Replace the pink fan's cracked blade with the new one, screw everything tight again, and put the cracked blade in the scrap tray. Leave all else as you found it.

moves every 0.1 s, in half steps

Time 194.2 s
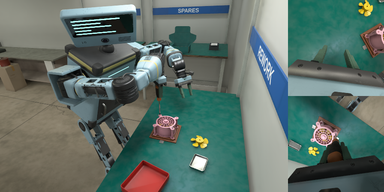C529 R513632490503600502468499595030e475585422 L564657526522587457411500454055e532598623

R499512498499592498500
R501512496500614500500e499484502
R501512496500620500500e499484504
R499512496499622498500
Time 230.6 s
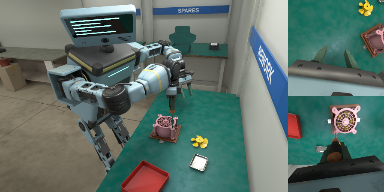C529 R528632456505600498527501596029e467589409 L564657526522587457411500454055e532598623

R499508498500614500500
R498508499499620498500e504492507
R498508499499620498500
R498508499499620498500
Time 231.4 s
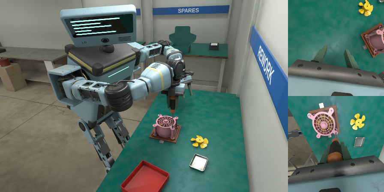C529 R527632456497600495591500458029e469587412 L564657526522587457411500454055e532598623

R498508501500620500500
R498508501500620500500
R498508501500620500500
R498508501500620500500
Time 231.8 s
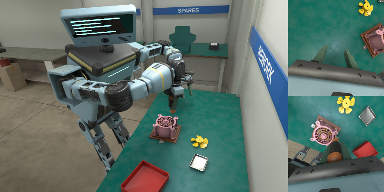C529 R527632457495600500526501404029e469587412 L564657526522587457411500454055e532598623

R499508502500620500500
R499508502500620500500e496494495
R501508502500620500500
R501508502500620500500
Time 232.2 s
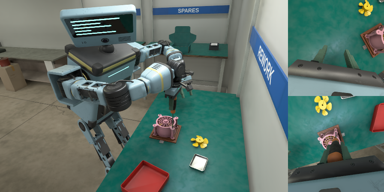C529 R527632457496600504443501418029e468586410 L564657526522587457411500454055e532598623

R501508502500620500500
R500508500500620500500
R502508499500620500500
R502508499500612500500
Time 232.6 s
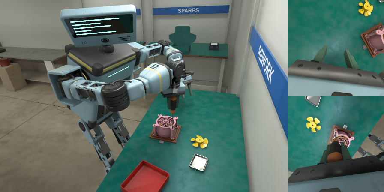C529 R528632457500600506401501490029e467585409 L564657526522587457411500454055e532598623

R500508500500572500500
R500508500500528500500
hold
hold
R499498498
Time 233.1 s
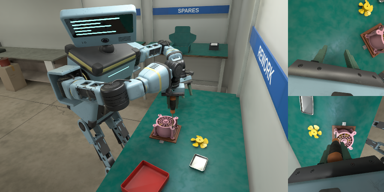C529 R528632457502600505401501511029e466584408 L564657526522587457411500454055e532598623

R499490498502494501500
R500488500502454501500
R498492501501410502500
R498498501499386502500
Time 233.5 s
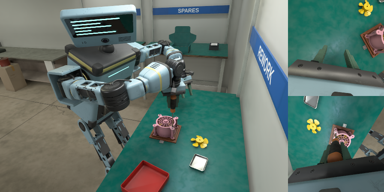C529 R528631457499600506403500478029e467584409 L564657526522587457411500454055e532598623

R498500501499382502500
R498500499501382502500
R498500499501382502500
R499500498500382500500
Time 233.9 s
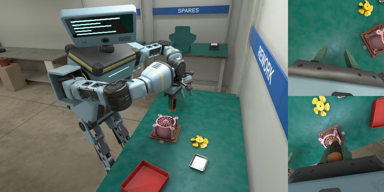C529 R527631457494600503455500411029e468586411 L564657526522587457411500454055e532598623

R499500498500384500500
R499500498501384502500
R501500498501382502500
R501500498499382502500
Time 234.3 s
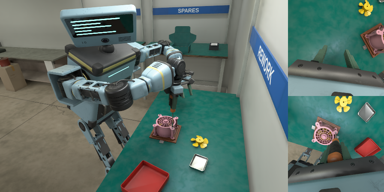C529 R527631456494600498538501408029e469586412 L564657526522587457411500454055e532598623

R499500498499382502500
R502500499501382502500
R502500499501382502500
R502500499501382502500
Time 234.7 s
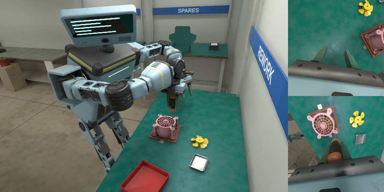C529 R528631456498600494595500470029e469587412 L564657526522587457411500454055e532598623

R502500499501384502500
R502500499501384502500
R502500499501382502500
R502500501499382502500
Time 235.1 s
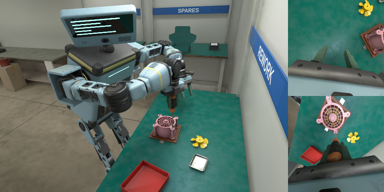C529 R528631456503600495585500553029e468587410 L564657526522587457411500454055e532598623

R502500501499382502500
R501500502501382502500
R501502502501390502500
R501510502501430502500
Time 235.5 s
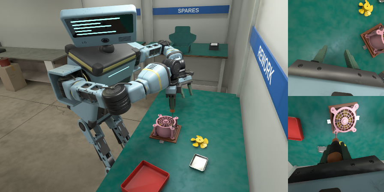C529 R528631456506600499516500599029e467589409 L564657526522587457411500454055e532598623

R500516500500482500500
R499512498500544500500
R499508498499592498500
R499508498499614498500
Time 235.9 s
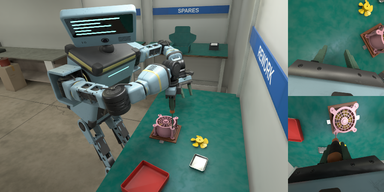C529 R528632456506600497537500593029e467589409 L564657526522587457411500454055e532598623

R499508498499620498500
R499506498499620498500
R499506498499620498500
R497506497499620498500e504494507
